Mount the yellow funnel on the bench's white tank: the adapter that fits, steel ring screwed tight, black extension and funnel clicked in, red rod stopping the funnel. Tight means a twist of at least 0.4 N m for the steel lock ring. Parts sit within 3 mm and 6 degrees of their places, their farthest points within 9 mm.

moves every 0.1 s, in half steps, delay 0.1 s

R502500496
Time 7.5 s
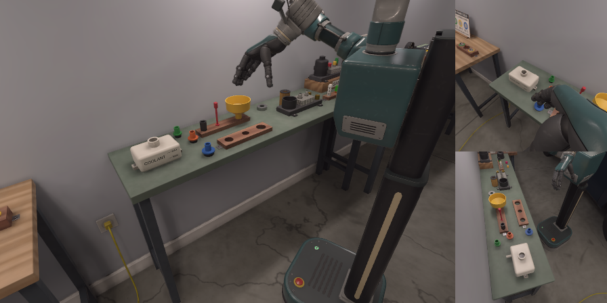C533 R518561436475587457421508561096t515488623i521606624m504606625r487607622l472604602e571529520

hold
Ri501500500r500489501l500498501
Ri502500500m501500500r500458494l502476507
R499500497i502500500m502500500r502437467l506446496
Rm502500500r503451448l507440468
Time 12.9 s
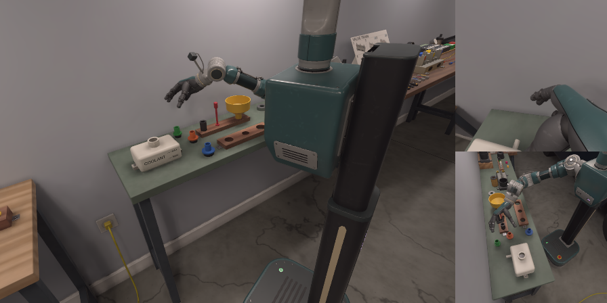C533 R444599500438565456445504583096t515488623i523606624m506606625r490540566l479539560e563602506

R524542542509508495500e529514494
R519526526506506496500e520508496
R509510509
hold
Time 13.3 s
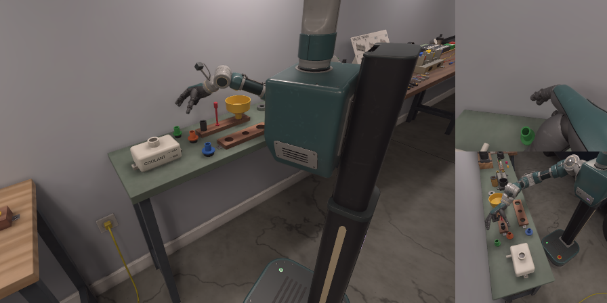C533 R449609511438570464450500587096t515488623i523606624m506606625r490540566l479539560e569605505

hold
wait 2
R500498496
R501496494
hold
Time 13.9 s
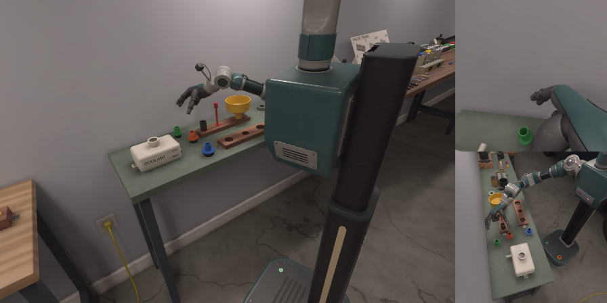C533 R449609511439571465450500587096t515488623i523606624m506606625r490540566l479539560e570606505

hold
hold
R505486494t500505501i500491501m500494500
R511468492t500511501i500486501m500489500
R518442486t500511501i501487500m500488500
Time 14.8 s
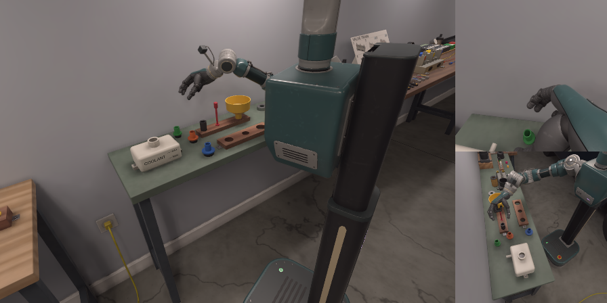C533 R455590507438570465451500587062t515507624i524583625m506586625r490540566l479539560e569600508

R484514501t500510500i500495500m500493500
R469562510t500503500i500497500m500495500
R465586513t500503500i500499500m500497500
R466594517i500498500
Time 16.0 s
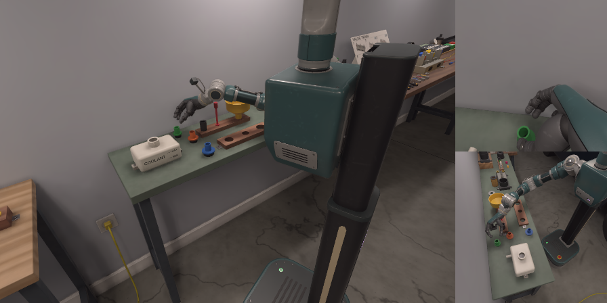C533 R442623514439571465450500587041t515519624i524574625m506574625r490541566l479539560e565611501

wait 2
R497508496
R494520495
R488534492
R486542491
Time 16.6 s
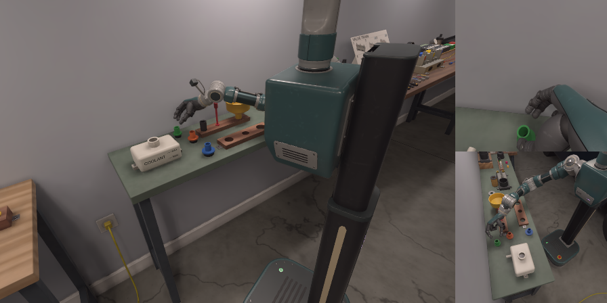C533 R441625514439571465450500587041t515519624i524574625m506574625r490541566l479539560e564611500

R486540491
R491532491t500503500i500498500m500497500
R494520493t500505500i500496500m500495500
R498510495i500496500m500495500
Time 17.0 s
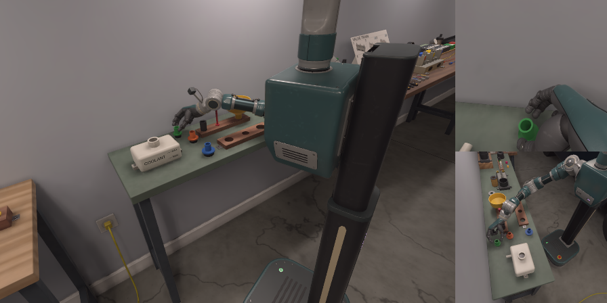C533 R439634512439571465450500587040t515519624i524574625m506574625r490541566l479539560e562615497

R499502497t500504500i500496500m500495500
Rt500503500i500496500m500495500
Rt500503500i500496500m500495500
Rt500503500i500496500m500495500
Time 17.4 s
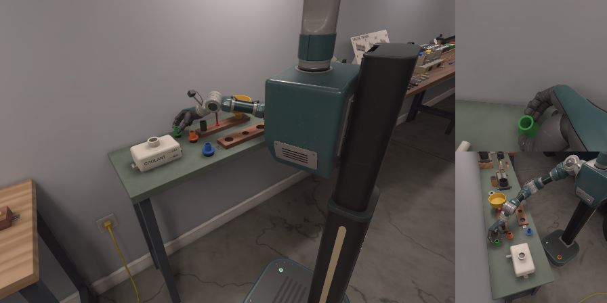C533 R438635512439571465450500587028t515525624i524569625m506567625r490541566l479539560e562615497

Rt500503500i500496500m500495500
Rt499501500i500496500m500497500
Rt499499500i500496500m500500499
Ri500495500
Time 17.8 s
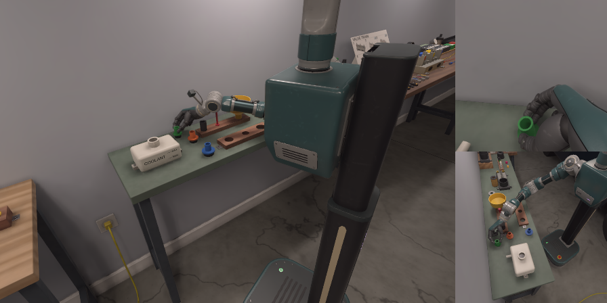C533 R438635512439571465450500587022t515526624i524564625m506563626r490541566l479539560e562615497

Rt500503500i500500499m500498500
Rt501509498i500499499m500495499r500500498l500500499
Rt501513497i499497499m500494498r500500497l501500497
R501500498t501511498
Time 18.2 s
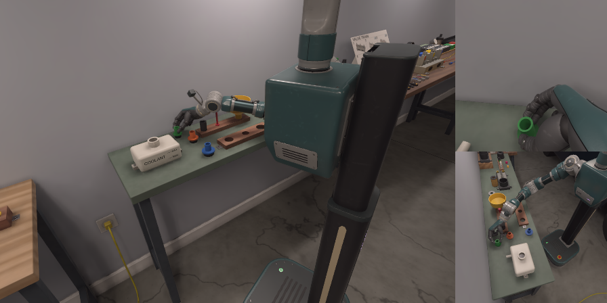C533 R438635512439571465450500587021t515526624i524563625m506562626r490541566l478539560e562615497

Ri499495499r500500497l501501497
Rr500500497
Rl500500498
Rr500500497l500500498
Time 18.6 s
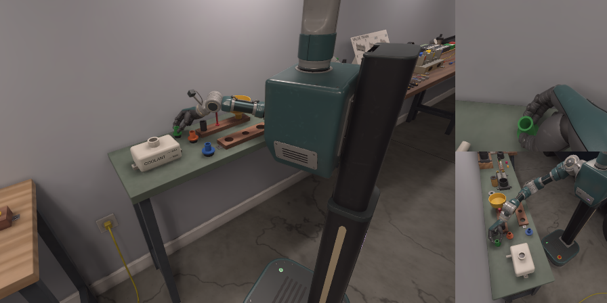C533 R438635512439571465450500587020t515527624i524563625m506561625r490541562l479540556e562615497

R501498498
R501494498r500500497l500501498
R502484496
R500468496r499501498l500501498
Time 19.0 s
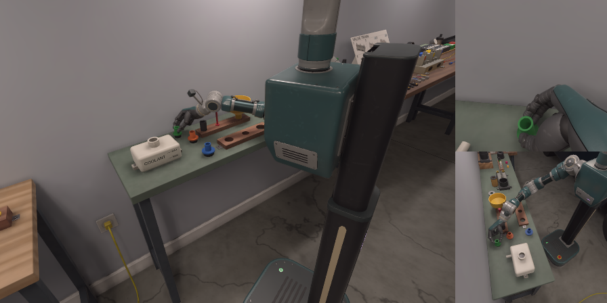C533 R438635512439571465450500587020t515527625i524563625m506561625r491540558l479540553e562615497

R499462497
R501464498501498498500
R501474498t500510497m500494498r500501499l500501499
R501486498i499495498
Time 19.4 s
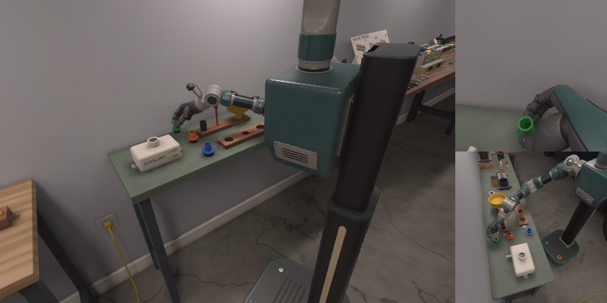C533 R438628512439571465450500586020t515527625i524563625m506561625r490541557l478541552e561613498

Rt500511497r500501499
Rr500501499
hold
R500490496e502492505
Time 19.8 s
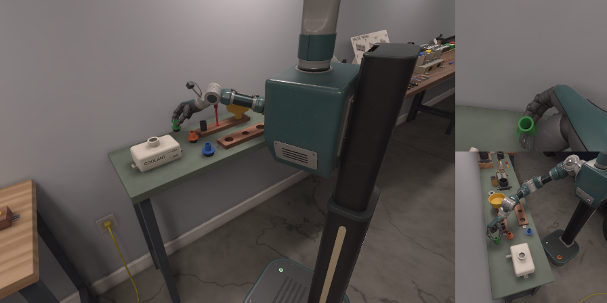C533 R438627512440571464449500586020t515527624i523562625m506561625r490542556l478542551e561612499

R501478494
R497460483
R490444460
R483436437503502499500
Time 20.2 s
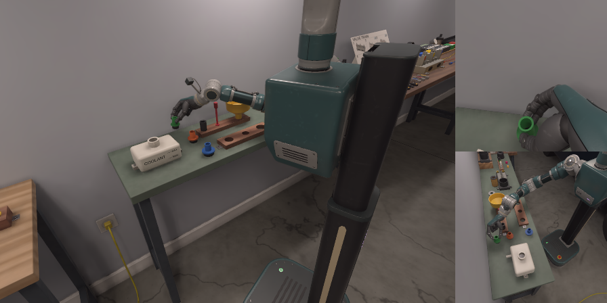C533 R438621510439571465450500586020t515527624i523562625m506561625r490543556l478542551e560611500

R480442420504504497500
R478454410
R475460407502502496500e444498483
R474466404502502496500e441496479
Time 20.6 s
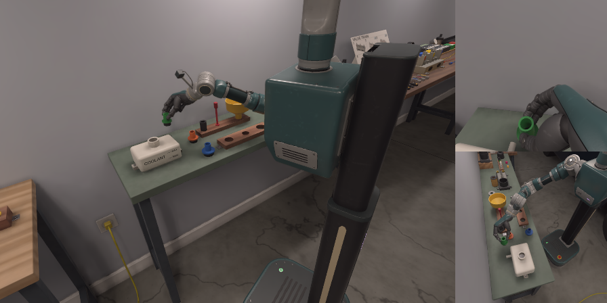C533 R433610494440573467451499587020t515527624i523562625m506561625r490543556l478542551e551610498

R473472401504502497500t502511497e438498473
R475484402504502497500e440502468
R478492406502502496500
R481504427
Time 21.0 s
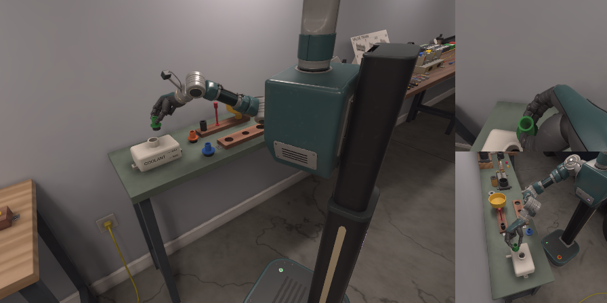C533 R428605473441575470453499588019t516527624i523563625m506561625r490543556l478542551e538610492

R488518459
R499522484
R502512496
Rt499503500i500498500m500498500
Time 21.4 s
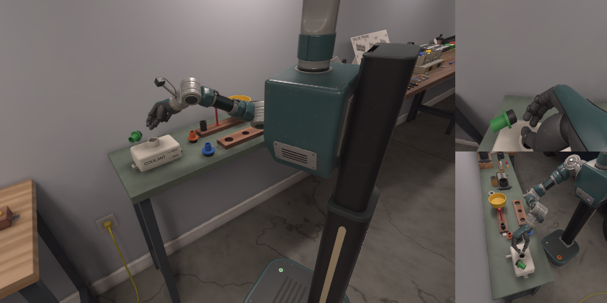C533 R426608466441575470453499588005t517537622i523558624m506556623r490543556l478542551e533612487

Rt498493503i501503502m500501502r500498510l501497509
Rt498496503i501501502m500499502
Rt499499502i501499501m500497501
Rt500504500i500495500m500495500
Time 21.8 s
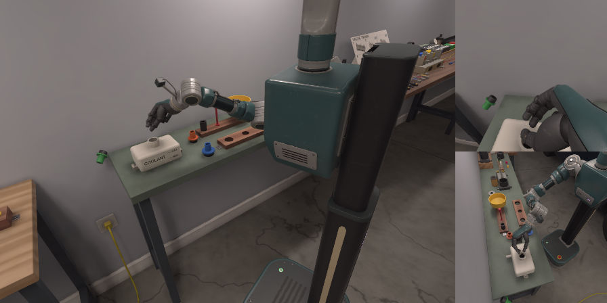C533 R426608466441575470453499588009t515533624i524560625m506555625r490540565l479539559e533612487

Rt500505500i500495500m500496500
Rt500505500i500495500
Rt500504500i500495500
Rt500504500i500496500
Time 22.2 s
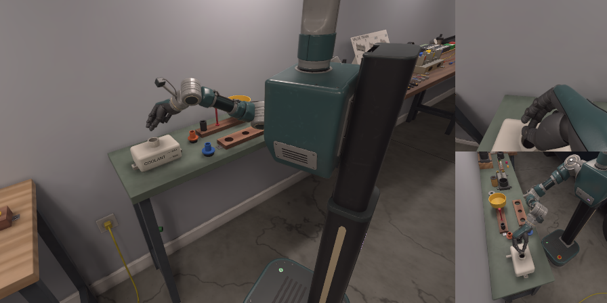C533 R426608466441575470453499588000t515539624i524554626m506551625r490541566l479539560e533612487

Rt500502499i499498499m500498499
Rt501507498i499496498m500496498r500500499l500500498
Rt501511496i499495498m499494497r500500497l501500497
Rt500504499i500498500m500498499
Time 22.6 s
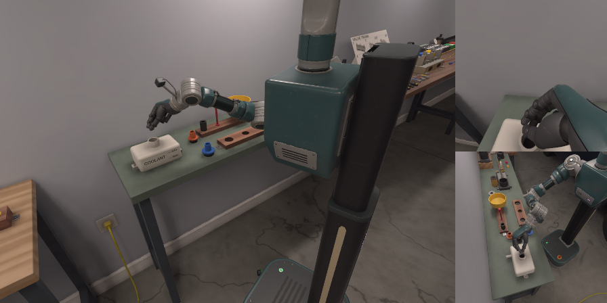C533 R426608466441575470453499588000t515541624i524550625m506550625r490541565l479539559e533612487

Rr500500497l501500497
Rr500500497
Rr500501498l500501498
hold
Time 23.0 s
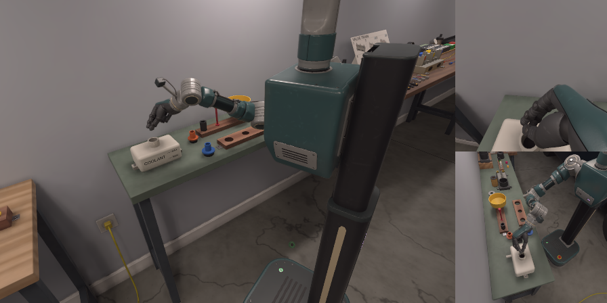C533 R426608466441575470453499588000t515541624i524550626m507550625r490541561l479539555e533612487

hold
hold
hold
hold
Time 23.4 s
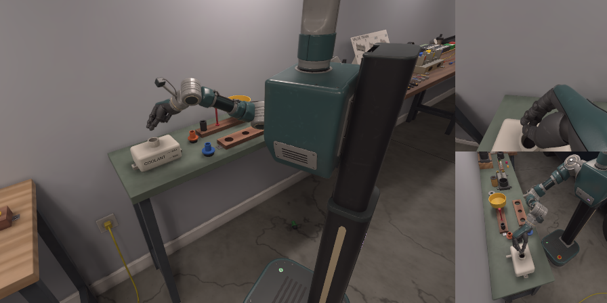C533 R426608466441575470453499588000t515541624i524550626m507550625r490541560l479540555e533612487

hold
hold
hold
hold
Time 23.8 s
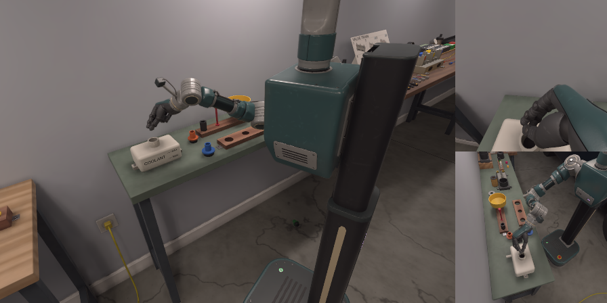C533 R426608466441575470453499588000t515541624i524550626m507550625r490541560l479540555e533612487

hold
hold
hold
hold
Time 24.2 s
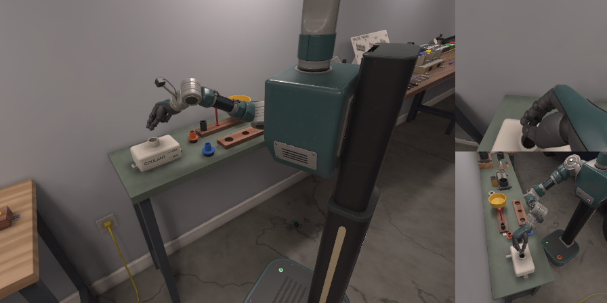C533 R426608466441575470453499588000t515541624i524550626m507550625r490541560l479540555e533612487

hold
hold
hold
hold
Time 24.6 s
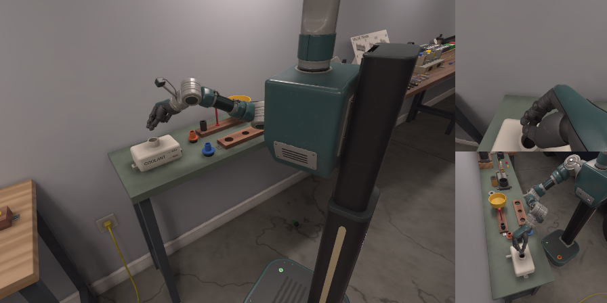C533 R426608466441575470453499588000t515541624i524550626m507550625r490541560l479540555e533612487

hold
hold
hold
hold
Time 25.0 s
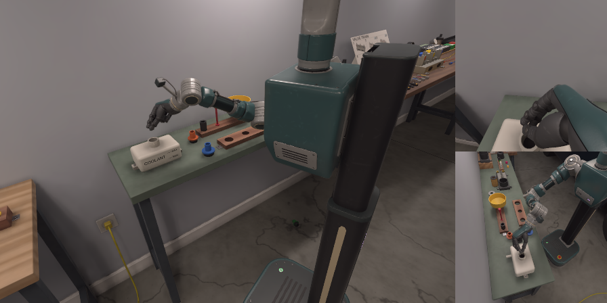C533 R426608466441575470453499588000t515541624i524550626m507550625r490541560l479540555e533612487

R509498486t500503499i499499499m500499499
R518496471503500499500t500496500i501507501m500506501r500500502l500500501
R535494448503498499500t500485501i502518502m501517501r500499503l500500502
R548494430t500478501i501519501m501522501r500499505e502512490
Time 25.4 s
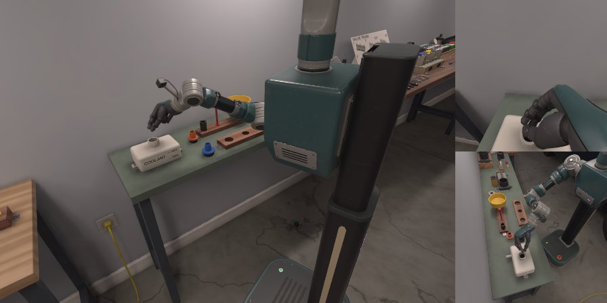C533 R428608462441575470453498588000t515540624i524554626m507554625r490541562l479540555e534613486

R556500418501496498500t500482500i499517499m499518500r500499503l500500502e504516486
R558508414r500500502e503520479
R557520416501496498500l500500502e506526474
R556528418502496496500e508528473
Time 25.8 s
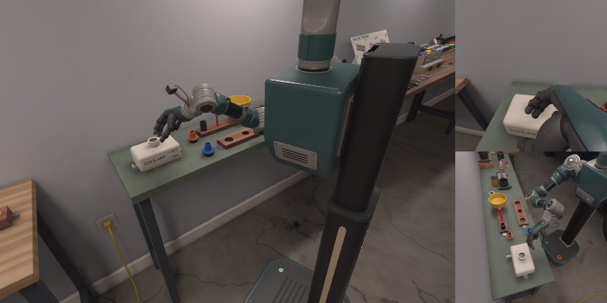C533 R440609445443576469451498587040t515519624i524574626m506575626r490540565l478540558e534617483

R554538422502496496500t500499500i500501500e512532470
R551548424501496498500l500499501e518534471
R548558430499496497500e524534472
R545564433499496497500e531532472
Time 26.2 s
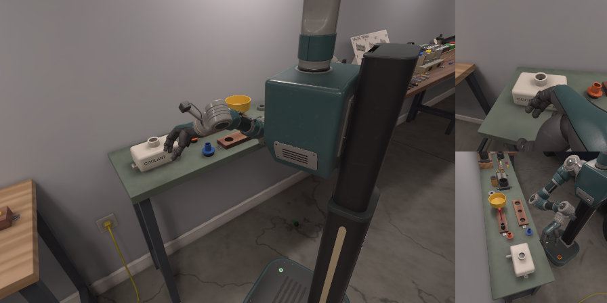C533 R452618429445577468449498586042t515518624i524575626m506575626r490540566l478539559e537624477

R540570437501496498500e534532474
R538576443502496496500e538530476
R535582448502496496500e541528479
R533586453e542526482
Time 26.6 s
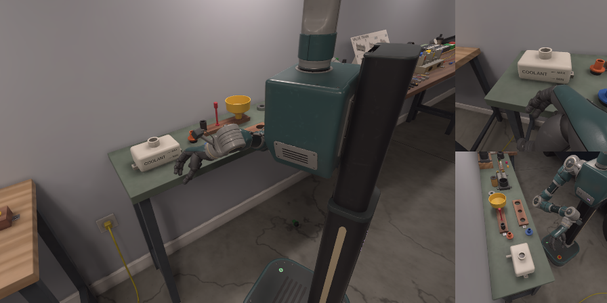C533 R460633416447578467446499584042t515518624i524575626m506575626r490540566l478539560e544631471

R528586458501498498500e540522485
R524580463501496498500e535518486
R517562473e527512490
R510540483
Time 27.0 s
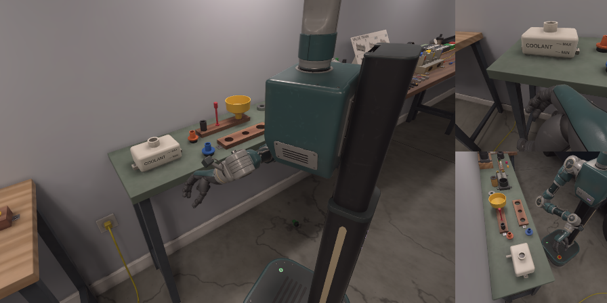C533 R466651408449579466444499583042t515518624i524575626m506575626r490540566l478539560e552635467

R506518492
R502504496
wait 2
R499500497
R501506498e497506501
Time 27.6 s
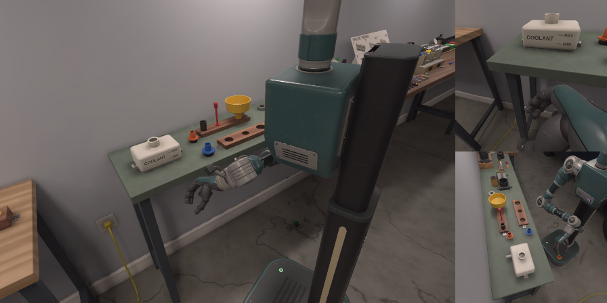C533 R467655407449579466444499583042t515518624i524575626m506575626r490540566l478539560e555637466

R501512498e499512502
R501518498e499520502
R499524497e500526500
R499532497e500534500
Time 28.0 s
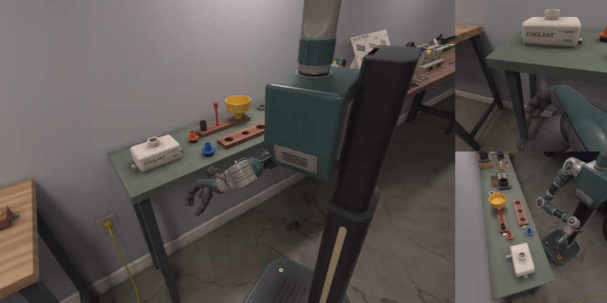C533 R467658407449579466444499583042t515518624i524575626m506575626r490540566l478539560e555639466

R501538498e500538500
R501544498e502542501
R501548498e502542501
R501552498e504542500
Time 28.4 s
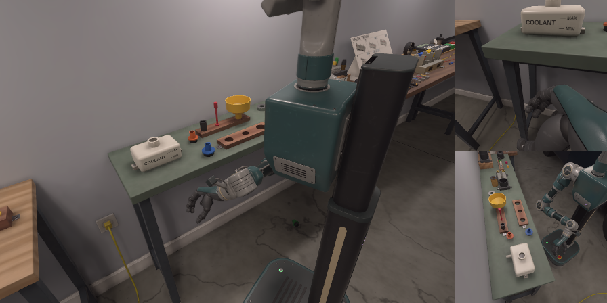C533 R467667407449579466444499583042t515518624i524575626m506575626r490540566l478539560e555647466

R501546498e503542499
R501542498e500542500
R499540497e500542500
R499540497e500540500
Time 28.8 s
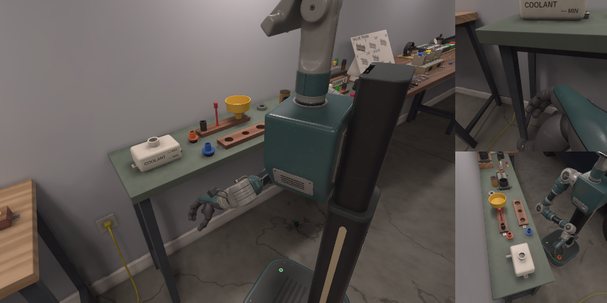C533 R467677407449579466444499583042t515518624i524575626m506575626r490540566l478539560e555656466

R502538496e500540500
R502540496e499540502
R501538498e499540502
R500540500e500540500
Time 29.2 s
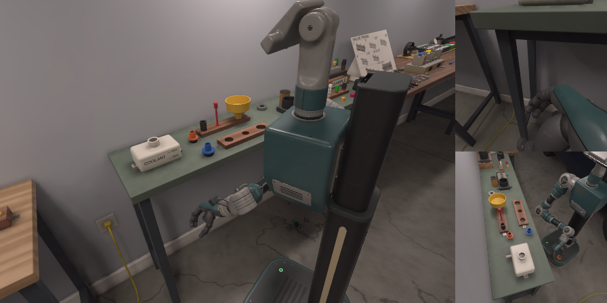C533 R467686407449579466444499583042t515518624i524575626m506575626r490540566l478539560e555665466

R501540498e500542500
R501544498e500542500
R499542497e500542500
R499540497e500542500
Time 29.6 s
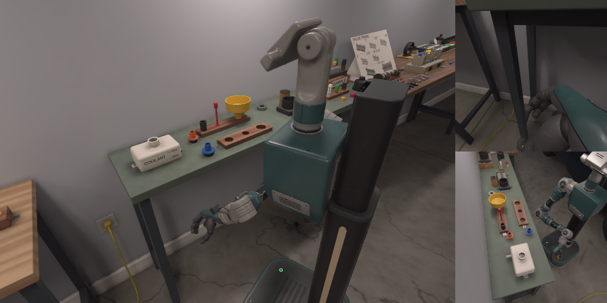C533 R467695407449579466444499583042t515518624i524575626m506575626r490540566l478539560e555674466

R501538498e500542500
R501542498e502542501
R501544498e500542500
R501542498e499542502
